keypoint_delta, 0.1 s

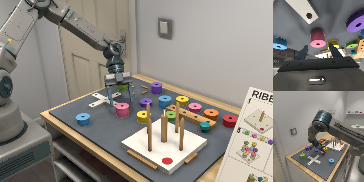R -75 526 1004, 16 82 -56, 96 -1 26, 74. Base. Camera 597, -1 43 90, 100 3 0

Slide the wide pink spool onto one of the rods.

R500522500 B500500500
